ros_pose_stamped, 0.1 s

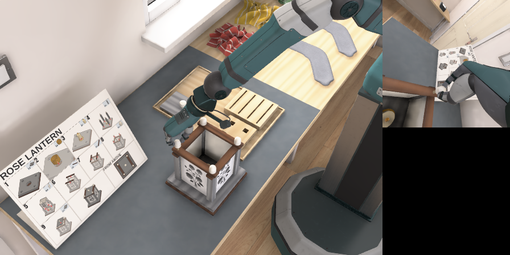R 575 -451 231, -9 -15 -98, 88 -48 0, 7, tips 15 32 124, 15 62 126, 7 45 63. Base. Camera 1123 52 1197, -49 -40 -77, -63 78 -1
pose: {position: {x: 0.5748, y: -0.4506, z: 0.2314}, orientation: {x: 0.856, y: 0.510, z: -0.077, w: 0.043}}
gripper: {position: 0.0067}
thumb: {thumb_x: 0.0150, thumb_y: 0.0320, thumb_z: 0.1244}
index: {index_x: 0.0152, index_y: 0.0623, index_z: 0.1257}
middle: {middle_x: 0.0066, middle_y: 0.0450, middle_z: 0.0631}
base: {forward: 0.0000, left: 0.0000, turn_left: 0.000}

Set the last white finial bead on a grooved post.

pose: {position: {x: 0.5748, y: -0.4507, z: 0.2315}, orientation: {x: 0.856, y: 0.510, z: -0.077, w: 0.044}}
gripper: {position: 0.0000}
thumb: {thumb_x: 0.0158, thumb_y: 0.0363, thumb_z: 0.1233}
index: {index_x: 0.0157, index_y: 0.0579, index_z: 0.1243}
middle: {middle_x: 0.0066, middle_y: 0.0443, middle_z: 0.0658}
